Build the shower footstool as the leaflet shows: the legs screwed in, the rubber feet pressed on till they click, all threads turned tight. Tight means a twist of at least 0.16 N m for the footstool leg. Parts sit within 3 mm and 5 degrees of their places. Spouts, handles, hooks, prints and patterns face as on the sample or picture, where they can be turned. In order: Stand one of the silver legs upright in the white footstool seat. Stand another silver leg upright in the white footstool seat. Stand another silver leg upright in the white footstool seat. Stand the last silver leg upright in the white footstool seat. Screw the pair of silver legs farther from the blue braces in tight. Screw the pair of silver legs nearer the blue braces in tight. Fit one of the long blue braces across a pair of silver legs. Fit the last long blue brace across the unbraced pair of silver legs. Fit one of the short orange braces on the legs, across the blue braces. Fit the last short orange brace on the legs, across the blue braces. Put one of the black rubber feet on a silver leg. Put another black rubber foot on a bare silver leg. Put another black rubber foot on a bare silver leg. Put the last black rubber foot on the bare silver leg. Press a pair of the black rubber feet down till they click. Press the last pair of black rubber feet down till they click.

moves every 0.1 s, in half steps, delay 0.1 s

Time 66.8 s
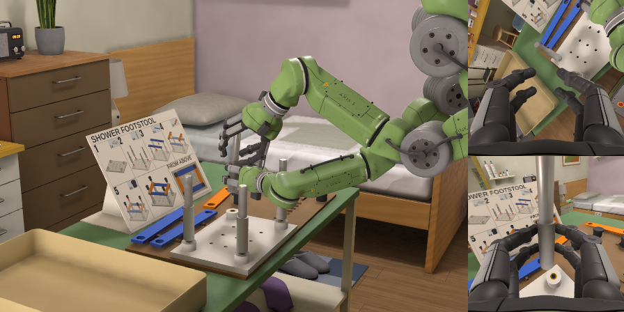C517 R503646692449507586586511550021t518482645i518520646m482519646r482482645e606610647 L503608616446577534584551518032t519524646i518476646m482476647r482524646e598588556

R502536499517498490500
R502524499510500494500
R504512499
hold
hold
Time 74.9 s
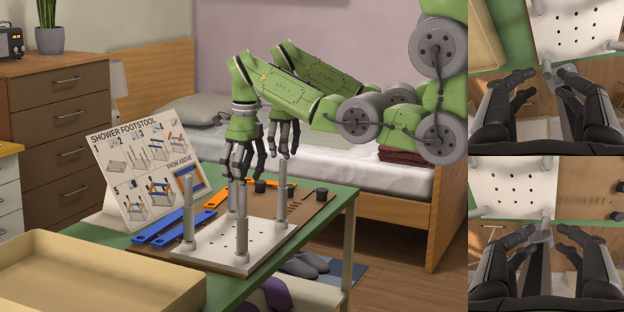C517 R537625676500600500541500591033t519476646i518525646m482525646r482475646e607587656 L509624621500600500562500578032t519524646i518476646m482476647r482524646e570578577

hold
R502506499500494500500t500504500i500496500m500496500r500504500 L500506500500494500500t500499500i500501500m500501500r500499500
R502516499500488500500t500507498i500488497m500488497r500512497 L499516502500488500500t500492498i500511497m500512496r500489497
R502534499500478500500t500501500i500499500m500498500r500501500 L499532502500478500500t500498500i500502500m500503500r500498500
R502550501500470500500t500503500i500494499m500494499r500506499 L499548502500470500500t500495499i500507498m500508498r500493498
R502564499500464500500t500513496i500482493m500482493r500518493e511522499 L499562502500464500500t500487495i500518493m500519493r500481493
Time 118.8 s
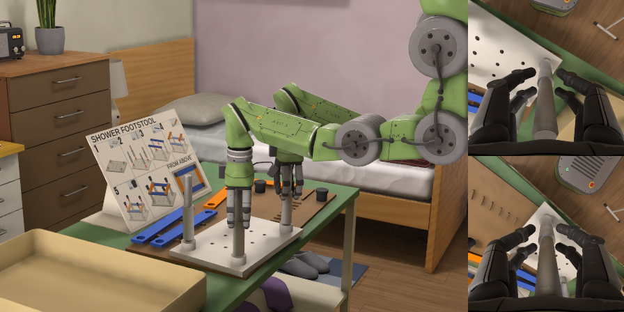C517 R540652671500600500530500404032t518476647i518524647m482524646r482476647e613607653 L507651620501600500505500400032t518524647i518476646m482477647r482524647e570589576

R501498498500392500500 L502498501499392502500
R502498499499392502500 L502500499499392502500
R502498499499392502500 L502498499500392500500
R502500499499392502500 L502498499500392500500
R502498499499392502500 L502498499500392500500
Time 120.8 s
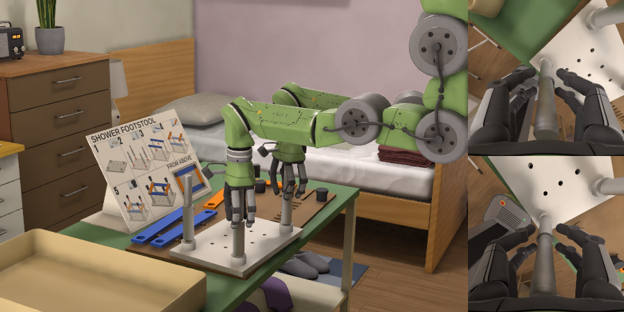C517 R539652671500600500454500589031t518476647i518524647m482524646r482476647e614592653 L506651620500600500477500597032t518524647i518476646m482477647r482524647e569578576

hold
hold
R503500497
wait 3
Rt500505500i500495500m500496500r500504500 Lt500495500i500504500m500505500r500495500
R502496499502500501500r500505500 L500500500t500494500i500505500
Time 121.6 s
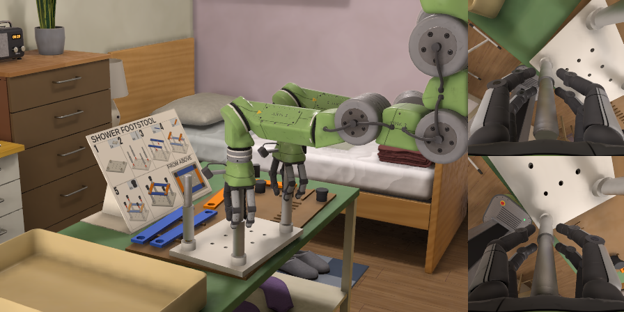C517 R539652671500600500454500589031t518476647i518524647m482524646r482476647e614592653 L506651620500600500477500597032t518524647i518476646m482477647r482524647e569578576

Rt500505500i500495500m500496500r500505500 Lt500494500m500505500r500495500
Rt500505500i500495500m500496500r500505500 L501498498t500494500i500505500m500506500r500495500
Rt500505500i500495500m500496500r500505500 Lt500494500i500505500m500505500r500495500
Rt500505500i500495500m500496500r500505500 Lt500494500m500506500r500495500
Rt500505500i500495500m500496500r500505500 Lt500494500i500505500m500506500r500495500
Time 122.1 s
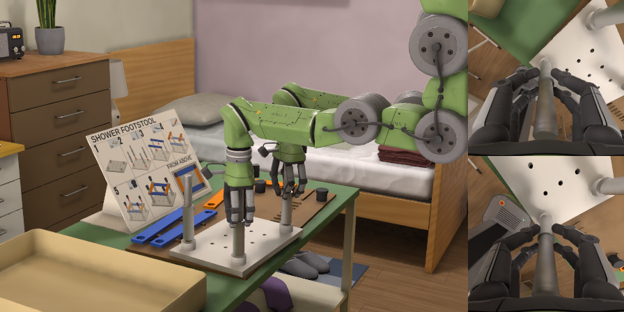C517 R539652671500600500454500589017t518484647i518517647m482518646r482483647e615592653 L506651620500600500477500597016t518515647i518483646m482484647r482517647e569578576

Rt500505500i500495500m500496500r500505500 Lt500494500i500505500m500506500r500495500
Rt500501500i500495500m500496500r500505500 Lt500494500i500505500m500503500r500495500
R502500501i500494500m500496500r500505500 Lt500495499i500505500m500500499r500499499
Ri500500499m500495500r500505500 Lt500496499i500505500m500500499r500500499
R502500499500502500500r500506499 L502500499499502502500i500505500
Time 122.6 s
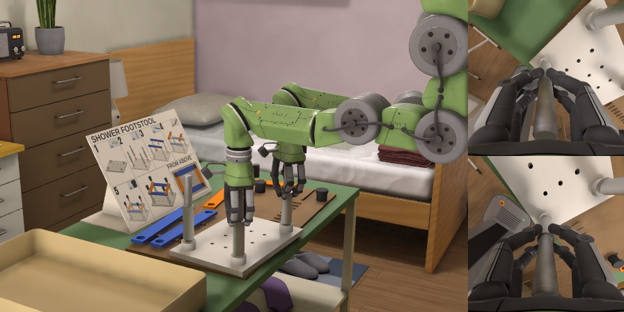C517 R539652671500600500454500589008t518487647i518511647m482512646r482490647e615592653 L506651620500600500477500597001t518507647i518490647m482487647r482512647e569578576

R502500499500516500500m500495500r500506499e498498499 L502500499499516502500i500505500e502518499
R502500499500536500500m500495500 L502500499500536500500t500497498i500504498m500505498r500496498
R502500501500568500500m500495500 L502500499500568500500t500493497i500509496m500510496r500490497
R502500501500596500500t500504498i500497499m500497498r500503498 L501500498500596500500t500492496i500510494m500511495r500489496
R502500501500610500500t500508497i500491497m500492496r500508496e498508499 L500500500500610500500i500510495m500510496r500489496e498520499
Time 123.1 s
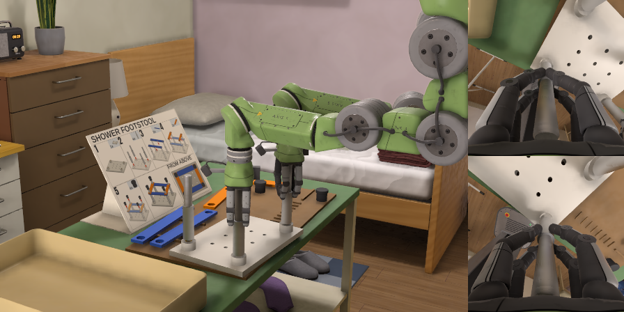C517 R540652671500600500489500599009t518487647i518512646m482508647r482494647e615592653 L506652620500600500514500599000t519505646i518493647m482490646r482511646e569581576

R501500498500614500500t500512495i500486495m500487493r500514493 L501498498500612500500t500491496i500512494m500511495r500488495
R500498500502614501500i500487494m500486493r500515493 L501498498500614500500i500513494m500512495r500487495
R500498500502612501500i500488495 L500498500500614500500t499490495i500514493r500487494
R502498501500612500500t500509496 L500498500500614500500m500511495
R502498501500614500500 L501498498500614500500
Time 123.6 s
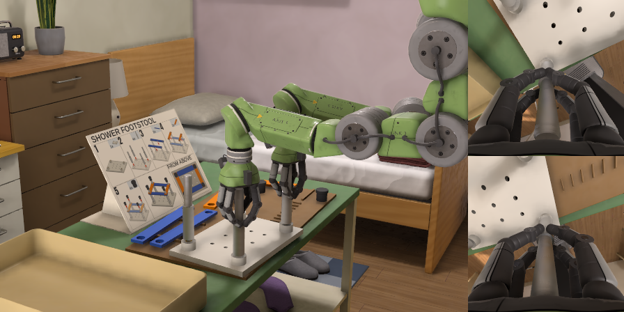C517 R540653671500600500573500568001t519490646i518508645m482507646r482495646e615596653 L506652620500600500588500547000t519504646i518493646m482493645r482510646e570586576

R502498501500614500500 L501498498500614500500
R502498501500614500500 L501498498500612500500
R502498501501614498500 L501498498500612500500
R502498501502614499500 L501498498499614502500
R502498501502612501500 L501496496498614501500
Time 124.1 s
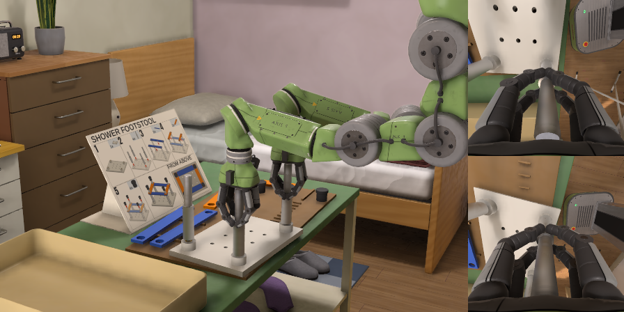C517 R539653671500600500592500461000t519491646i518508645m482507646r482495646e614601653 L506652620500600501579500439000t519504646i518493646m482493645r482509645e570589576

R504498501500614500500 L501496496498614501500r500488495
R503496503500614500500 L499496498500612500500
R503496503501614498500 L499496498500612500500t499491496
R504498501501612498500 L499496496499614502500
R504498501500614500500 L501498496499614502500
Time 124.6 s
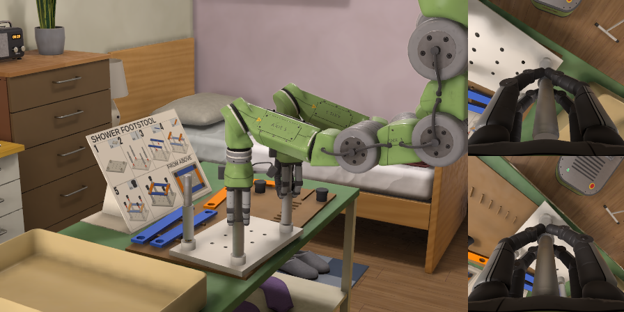C517 R539653671500600500522500403000t519492645i518508645m482507646r482496646e613606653 L506652620500600500498500400000t519504646i518492646m482493645r482508645e570593576

R504496501500614500500 L501496496499614502500m500511495
R504496501501614498500 L501496496500614500500
R504496501501614498500 L501496498498612499500
R502496501500612500500 L501496498499612502500
R502498501500612500500 L501496496499614502500
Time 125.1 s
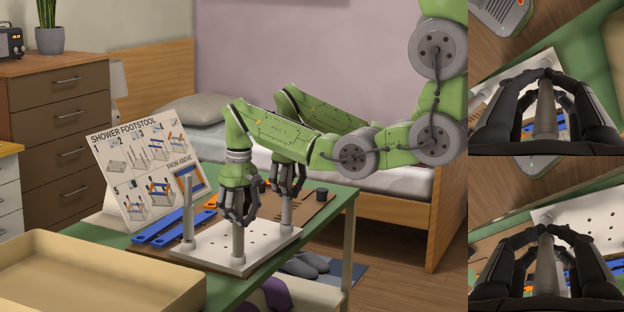C517 R539653671500600500420500440000t519493645i518508645m482507646r482496646e612611653 L506652620501600500408500461000t519503646i518492646m482493645r482508645e569596576

R502498501500614500500 L501498496500614500500
R502496501500614500500 L501496498500614500500
R502496501500614500500e496504501 L501496498500614500500
R502496501501614498500 L501496498499614502500
R502498499500608500500 L501498498499608502500
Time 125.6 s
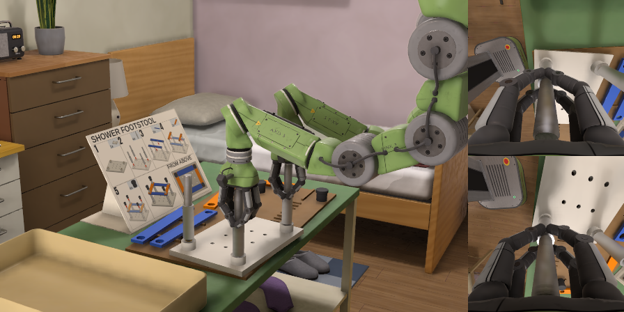C517 R540653671500600500408500539000t519492645i518508645m482507646r482496646e611614654 L506652620500600500421500561000t519503646i518492646m482493645r482508645e569600577

R502498499500582500500 L501498498500582500500
R502500501500552500500 L501500498500552500500
R500500500500526500500t499506498i500491496m500488495r500512495 L501500498502526501500t499492496i500513494m500509496r500491496
Rt499507497i500490495m500486494r500514493 Lt499491496i500514494m500510495r500489495
Rt499508497i500489495 Li500515493m500511495
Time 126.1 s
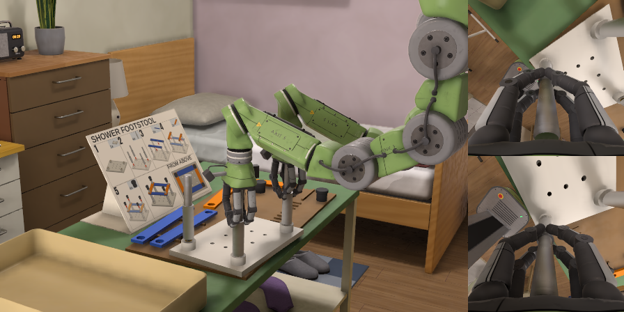C517 R540653671500600500442500581000t519492646i518508645m482507646r482495646e610616654 L506652620500600500464500593000t519504646i518492646m482493645r482508645e569602577

Rt499507497i500491496m500487494r500513494 Lt499492496i500513494m500509496r500491496
Rt499505498i500493498m500490496r500510496 Lt499494497i500510496m500506497r500493497
R502502501t499500499i500499499m500496498r500504498 L501502498t499500499i500504498m500501499r500498499
R502504501t499491501i500508501m500508500r500491500 L501504498t499511501i500493500m500491501r500508501
R502506499t499486500i500515501m500516500r500482500 Lt499519500i500485500m500485501r500514501
R502504499500498500500t499485501i500516502m500516501r500481501 L501504498500498500500t499520501i500484501m500483502r500515501
R501496498500484500500t500489501i500512501r500481501 L502498501500484500500t500514500r500514501
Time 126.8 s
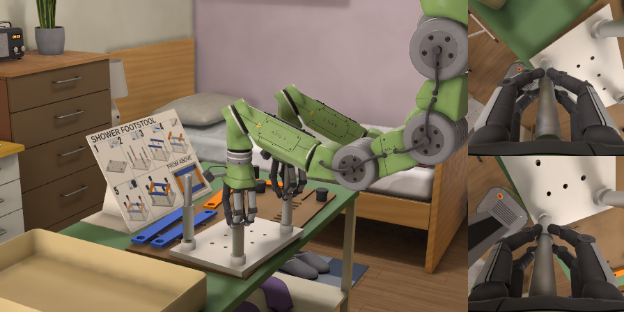C517 R540653671500600500442500581012t519485646i518513646m482512646r482490646e610616654 L506652620500600500464499593009t519512646i518487646m482487645r482513646e569602576

R501490498500464500500t500496500i500505500r500493500 L502490499500464500500t500504500i500495500m500495500r500506500
R503492497500434500500t500501500m500502500r500499500 L504490499500434500500m500499500r500501500
R505496497500408500500t500502500 L502494499500408500500
R504498499500394500500t500501500 L502498499500396500500t500499500
R500498500499392502500 L502500499500392500500
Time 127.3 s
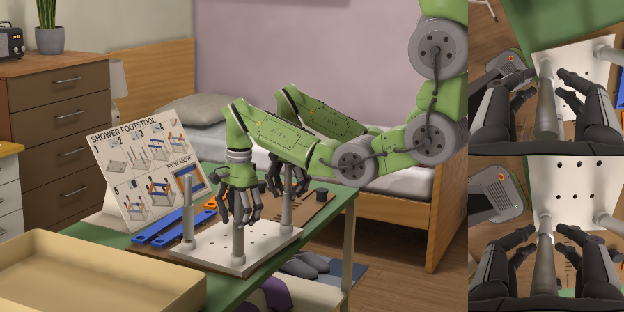C517 R540653671500600500412500547031t518476647i518524646m482524647r482475647e611614654 L506652620500600500426500567032t518524646i518476646m482476646r482524646e569600576

R500498500499392502500 L502500499500392500500
R502500499500392500500 L500500500500392500500
R502498499500392500500 L502500499500392500500
R502498499500392500500 L502498499500390500500
R502498499500392500500 L502498499502392501500
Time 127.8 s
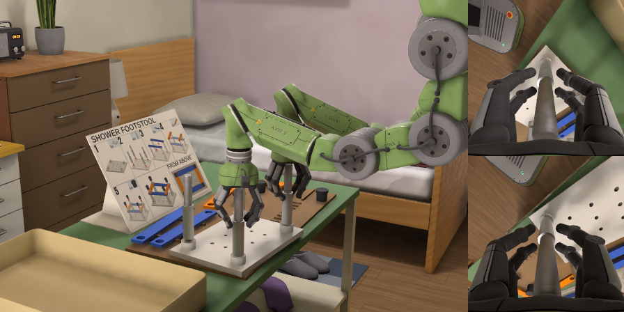C517 R540653671500600500413500451031t518476647i518524646m482524647r482476647e612611654 L506652620500600500403500474032t518524646i518476646m482476646r482524646e569596576

R502498499502392501500 L502498499502392501500
R501500498499392502500 L502498499500392500500
R500498500499392502500 L501498498500392500500
R502498501500392500500e502492501 L502500501500392500500e498492501
R502498499500392500500 L502498499500392500500
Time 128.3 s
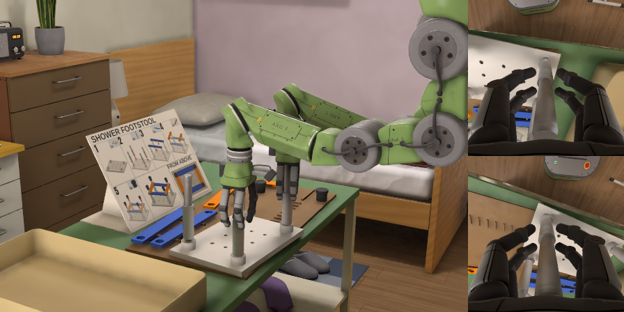C517 R540653671500600500484500401031t518476647i518524646m482524647r482476647e613607653 L506652620500600500460500408032t518524646i518476646m482476646r482524646e570592576

R502500499500392500500 L502498499500392500500
R502500499500392500500 L501500498502392501500
R502498499501392502500 L502498499502392501500
R502498499499392502500 L502498499500392500500
R501498498500392500500 L502498499500392500500
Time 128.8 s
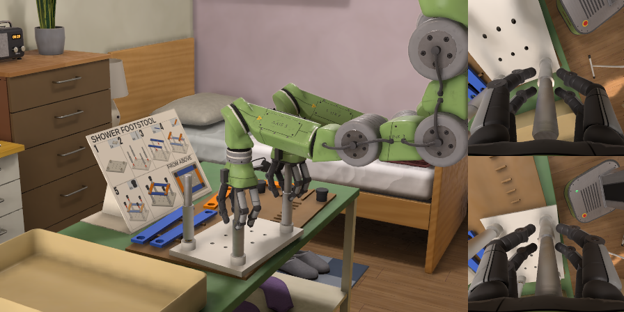C517 R540653671500600500581500441031t518476647i518524646m482524647r482476647e613604653 L506652620500600500563500423032t518524646i518476646m482476646r482524646e570589576

R500498500500392500500 L500498500500392500500
R502498499499392502500 L501500498500392500500
R502498499499392502500 L502500499500392500500
R502498499502392501500 L502498499502392501500
R502498499500392500500 L502496499501392502500e500492500
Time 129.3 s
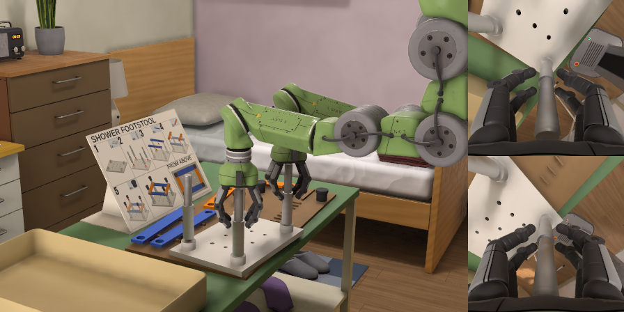C517 R540653671500600500593500536031t518476647i518524646m482524647r482476647e614600653 L506652620500600500599500511032t518524646i518476646m482476646r482524646e569584576

R502498499500392500500 L502498499499392502500
R502500501499392502500 L502500499500392500500e498502501
R502500499499392502500 L502500499500392500500
R501498498500392500500 L502498499500392500500
R501498498500398500500 L502498499500398500500e498496501
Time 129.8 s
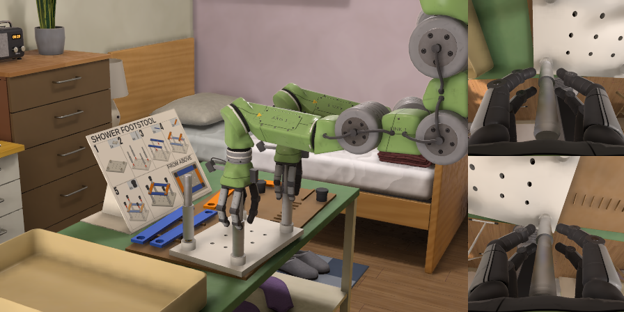C517 R540653671500600500530500595031t518476647i518524646m482524647r482476647e615595653 L506652620500600500553500585032t518524646i518476646m482476646r482524646e569582576

R502498501500406500500 L500498500502406501500
R502498501500434500500 L502500499502432501500
R502500499500470500500 L502498499500470500500
hold
R502498499
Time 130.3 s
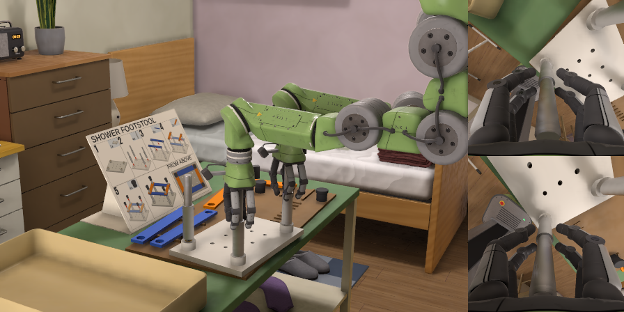C517 R539653671500600500455500589031t518476647i518524646m482524647r482476647e614592653 L506652620500600500478500598032t518524646i518476646m482476646r482524646e569581576

Rm500499500r500501500 L502500499500500500500
R503498497t500505500i500495500m500495500r500505500 Lt500495500i500504500m500505500r500496500
L500498500
R505498497499500502500t500505500m500495500r500505500 L498498501i500504500r500496500
Rt500505500i500495500m500494500r500505500 Lt500495500i500504500m500505500r500496500
Rt500505500i500495500m500495500r500505500e498486501 Li500504500m500505500r500496500
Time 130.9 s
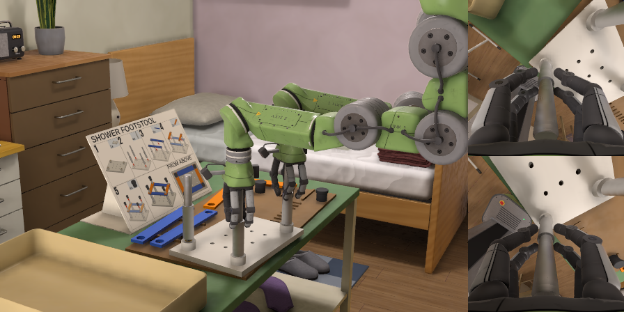C517 R540652671500600500454500589022t518481647i518520646m482519647r482481647e615593653 L506652620500600500477500597024t518519646i518480646m482480646r482520646e569581576

Rt500505500m500494500r500505500 Lt500495500i500504500r500496500
Rt500505500i500495500m500494500r500505500 Lt500495500i500504500m500505500r500496500
Rt500505500i500495500m500494500r500505500 Li500504500m500505500r500496500
Rt500500499i500495500m500494500r500505500 Lt500495500i500504500m500505500r500496500
Rt500499500i500499500m500494500r500505500 Lt500495500i500504500m500499500r500496500
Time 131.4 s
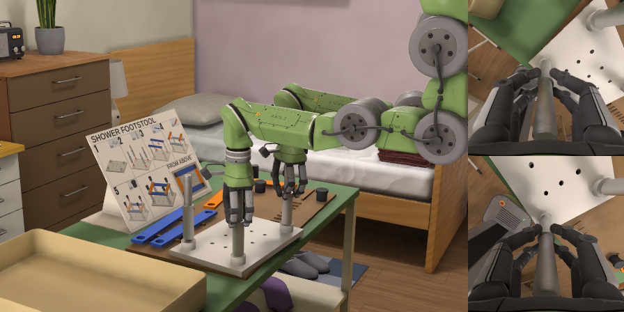C517 R540652671500600500454500589010t519488647i518514647m482511647r482487647e615592653 L506652620500600500477500597011t518512646i518485646m482486647r482515646e569581576

Ri500501500m500494500r500506500 Li500504500r500495500
Rr500506499 Lt500495500i500504500r500501500
R502500499500510500500t500503499i500494498m500495498r500504498 L502500499499510502500i500504500r500501500
R501500498500526500500t500507497i500488495m500490494r500509495 L503500497499526502500i500505500
R501500498500552500500t500511495i500483493m500485491r500514492 L503500497500552500500i500505500
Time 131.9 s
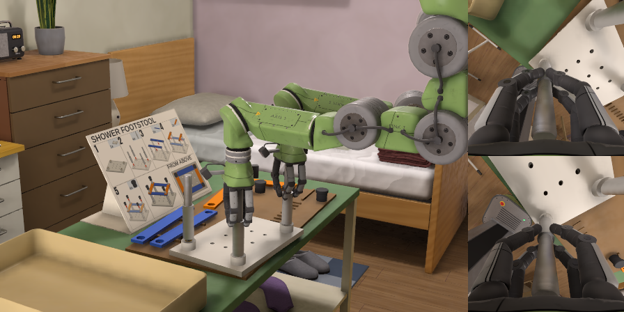C517 R540652671500600500456500590010t519487647i518513647m482506648r482493647e615592653 L506652620500600500480500598000t518506647i518490647m482485647r482513647e569581576

R502500499500580500500 L501500498500580500500i500502499m500502499r500498499
R502498499500596500500 L502500499500596500500t500495498i500506497m500507498r500492498
R503498497500602500500m500485493r500513494 L502498499500602500500t500491496i500511494m500513495r500487495
R503498497500604500500 L502498499500604500500t500489495i500515493m500515494r500484493
R502498499500602500500e499510502 L501498498500602500500i500514493e498520501
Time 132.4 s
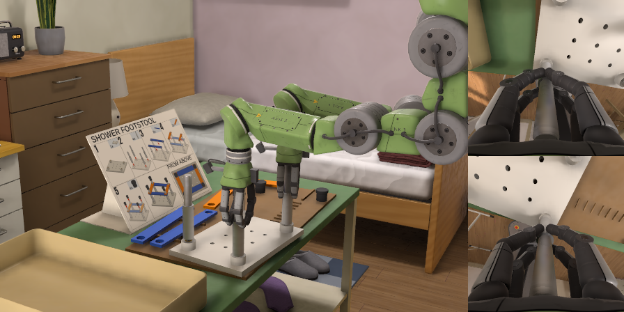C517 R540653671500600500526500597002t519490645i518508645m482505646r482494646e615595653 L506652620500600500549500587000t519504646i518492646m482489646r482512646e569583576

R501498498500602500500 L501496498500602500500i500515493r500486494
R501496498500602500500 L501496498500602500500
R500498500500602500500 L501496498500602500500t499490495
R502498501501602498500 L501498498500602500500
R502498501501604498500 L501498498500604500500
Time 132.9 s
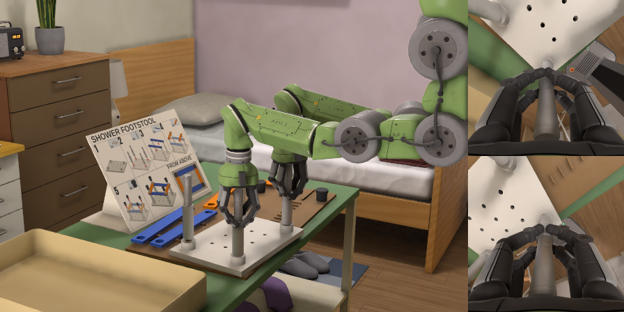C517 R540653671499600500590500544001t519490645i518507645m482505646r482494646e615599653 L506652620500600500598500520000t519503646i518492646m482492645r482509645e569588576

R502498501500604500500 L501496498498602499500
R502498501500586500500 L501496498499586502500
R502500501500560500500 L501498498499562502500m500509496
R501500502502534501500 L501500496500536500500
R501498502502514501500 Li500516493r500488495
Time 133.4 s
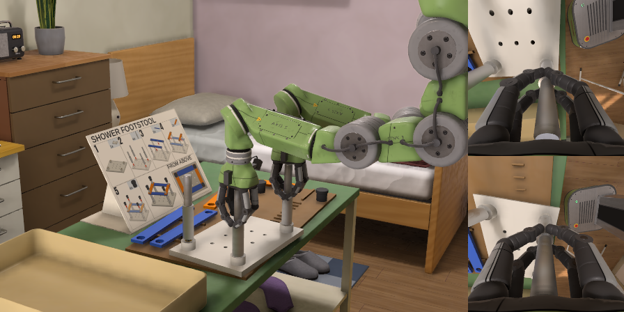C517 R540653670500600499592500461001t519491645i518507645m482505646r482494646e614603653 L506652620500600500579500439000t520503646i518492646m482494644r482508645e570591576

hold
hold
R503498503500522500500t499510496i500484493m500481490r500518491 L502498499498524499500t498488493i500521489m500512494r500484492
R503498503501546498500t499520489i500471482m500468478r500531480 L502498499498546499500t498478486i500534478m500525484r500471482
R501500502501550498500t499529481i500461470m500458465r500541467 L501498496500550500500t498470478i500544465m500535473r500460470
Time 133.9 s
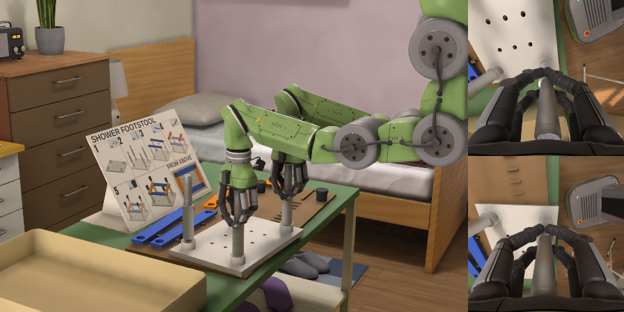C517 R540653670499600500586500450000t519491645i518507645m482505646r482494646e614603653 L506652620500600500571500430000t520502646i518491647m482495644r482508645e569591576

R502500501500540500500i500461470m500457465r500541467e496502501 L501498496499540502500i500545465m500534473e500514500
R502498501502524501500i500462470r500541467 L501498496499524502500t498472479r500460470
R503498503t499525483
hold
Rt499495503i500502502m500500501r500500501
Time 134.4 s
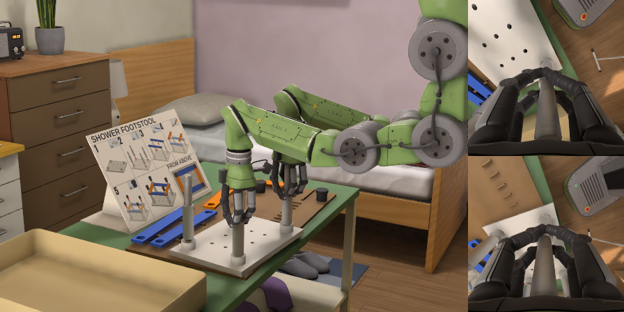C517 R540653670500600500564500423000t519495643i518505644m482504646r482495645e614604653 L506653620500600500544500410000t520500645i518491646m482498643r482507644e569593576

R503498503500502500500t499498503i500499502r500501501 L501496496500504500500
R503498503500522500500 L501496496500524500500
R503502503502544501500t499502501r500502500 L501498496500544500500
R503502503502548499500t499504498i500492496m500490495r500508496 L501498496500548500500
R504504501501540498500t499516491i500474485m500472483r500526485 L501498496498542499500i500546464
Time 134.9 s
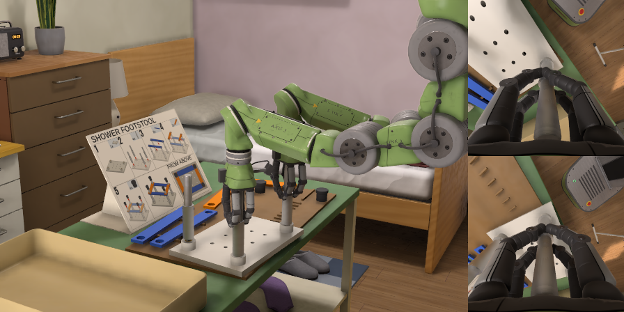C517 R540653670499600500551500414000t520494646i518507647m482507648r482494647e614605653 L506653620500600500528500404000t520499644i518491647m482498642r482507644e569594576

R504504501500524500500t499527482i500460470m500458468r500540470 L501498496498526501500
Rt499530479i500456464m500455462r500544464
Ri500457465m500455463
Rr500542465
R504502501501502498500 L501498496500496500500
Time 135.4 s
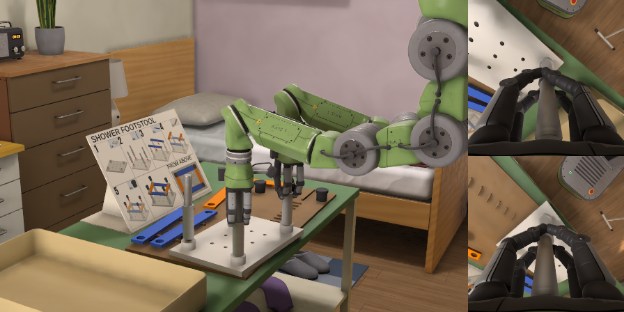C517 R540653670499600500533500406000t520496645i518506646m482505646r482496646e614606653 L506653620500600500509500400000t520499644i518490647m482498642r482507645e569594576

R504502501501522498500 L501498496500478500500
R504502501500544500500 L501498496500462500500
R506502502500548500500 L501498496500470500500
R506502502500540500500
R504502501502524499500 L501498496500496500500
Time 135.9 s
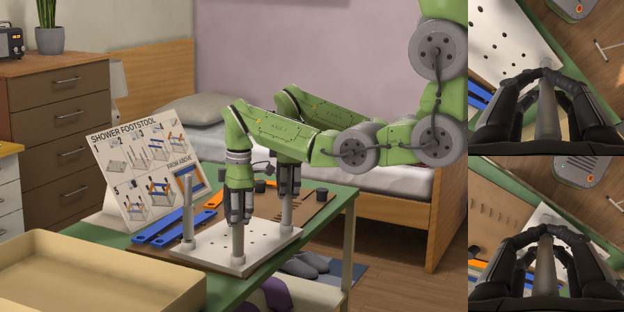C517 R540653670499600499505499400000t520496644i518506646m482505646r482496646e613607653 L506653620500600500527500404000t520500645i518491647m482496643r482505644e569594576

hold
R506502502500500500500
hold
hold
R506502502501522498500
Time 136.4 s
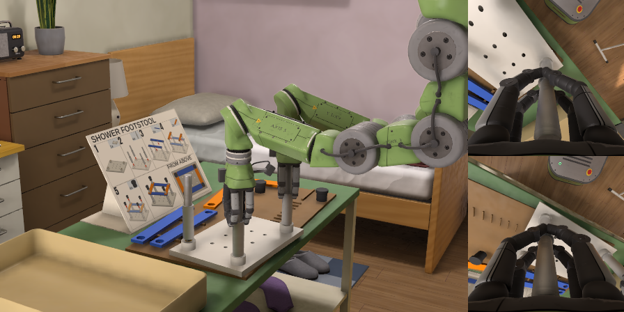C517 R539653671499600500498499400000t520497644i518506646m482505646r482496646e613608653 L506653620500600500528500404000t520500645i518491647m482496643r482505644e569594576

R506502502501546498500
R506502502501550498500
R506504502500540500500
R506504502500524500500
hold
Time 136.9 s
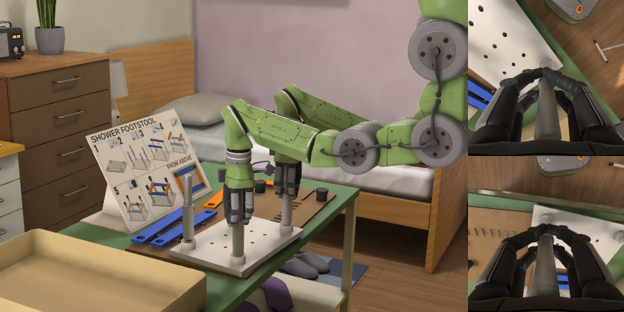C517 R539653671499600499464499407000t520497644i518506646m482505646r482496646e613609653 L506653620500600500528500404000t520500645i518491647m482496643r482505644e569594576

hold
R506502500502522499500
R506502500501544498500
R506504502501548498500
R506504502501540498500
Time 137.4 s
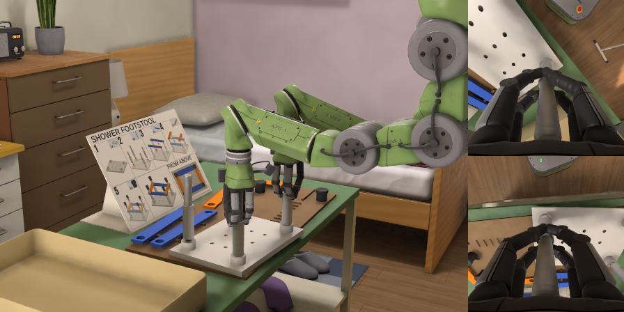C517 R539653671499600500445499417000t520497644i518506646m482505646r482496646e613610653 L506653620500600500527500404000t520500645i518491647m482496643r482505644e569594576

R506504500500524500500
hold
hold
R506504500501524498500
R506504500501546498500
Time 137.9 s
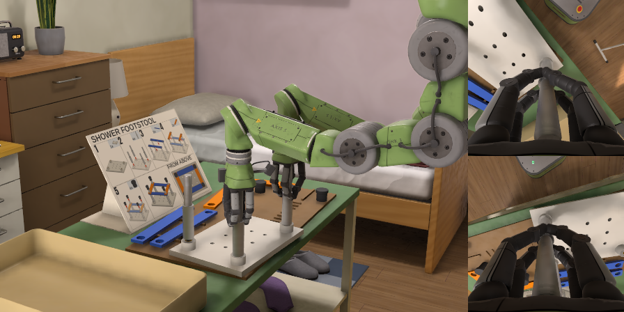C517 R539653671499600500431499427000t520497644i518506646m482505646r482496646e613611653 L506653620500600500528500404000t520500645i518491647m482496643r482505644e569594576

R506504500501548498500
R506504500501540498500
R506504500501524498500
hold
hold
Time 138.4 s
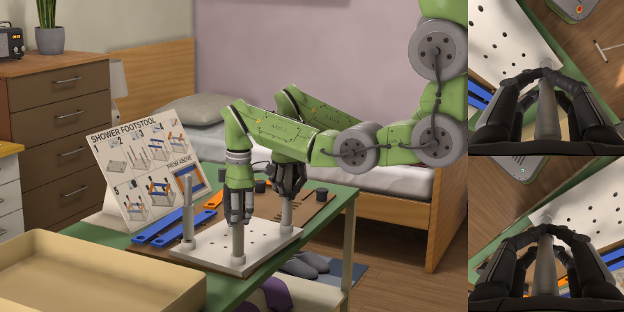C517 R539653671499600500411499455000t520497644i518506646m482505646r482496646e612612653 L506653620500600500528500404000t520500645i518491647m482496643r482505644e569594576

R506504500501522498500
R506504500501546498500
R506506500500550500500
R506506500500540500500
R506506500501524498500
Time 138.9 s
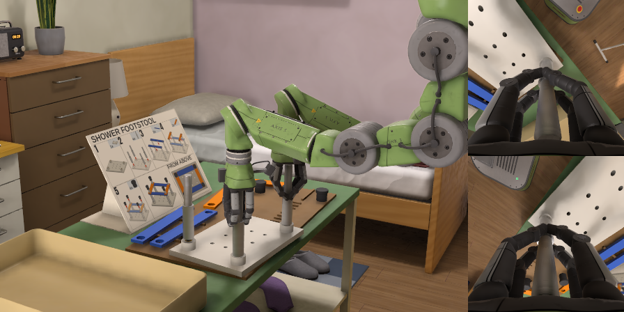C517 R539653671499600500402499482000t520497644i518506646m482505646r482496646e612613653 L506653620500600500528500404000t520500645i518491647m482496643r482505644e569594576

hold
hold
R506506500498522499500
R506506500498544499500
R507506498501548498500
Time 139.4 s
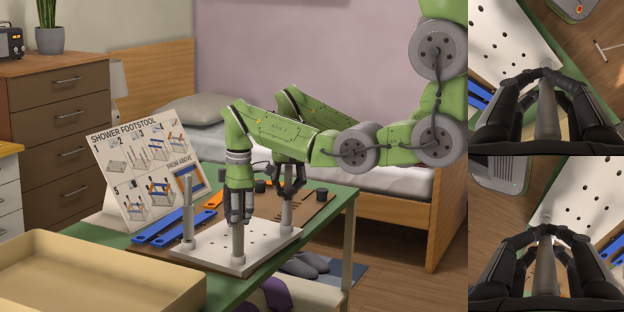C517 R539653671499600500400499500000t520497644i518506646m482505646r482496646e612614654 L506653620500600500528500404000t520500645i518491647m482496643r482505644e569594576

R505506497501540498500
R505506497501524498500
hold
hold
R507506498499516498500
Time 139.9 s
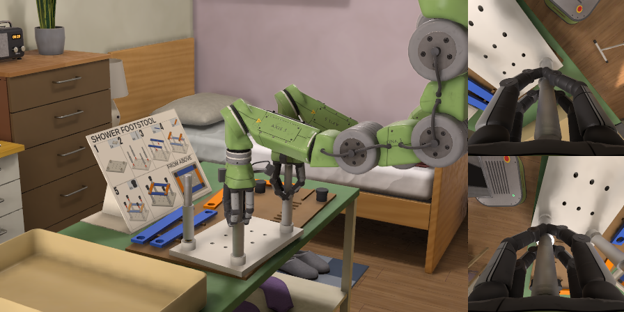C517 R539653671499600500403499524000t520496644i518505646m482505646r482496645e611615654 L506653620500600500528500404000t520500645i518491647m482496643r482505644e569594576

R507508498499530498500
R505508497501524498500
hold
hold
R507506498498520499500 L501498496500518500500
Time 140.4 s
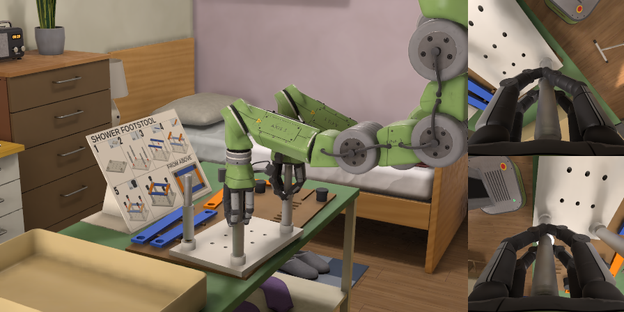C517 R539653671499600500408499538000t520496644i518505646m482505646r482496645e611615654 L506653620500600500528500404000t520500645i518491647m482496643r482505644e569594576

R507506498498536499500 L501498496500534500500
R505506497501528498500 L501498496500526500500
L501498496
hold
hold
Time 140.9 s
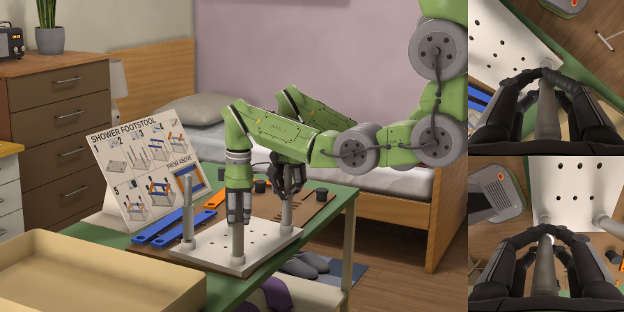C517 R539653671499600500415499553000t520496645i518504645m482506647r482498645e611616654 L506653620500600500511500401000t520499644i518491647m482497642r482506645e569594576

hold
L501498496500520500500
L501498496500538500500
L501498496500530500500
hold
Lt498474480r500461469
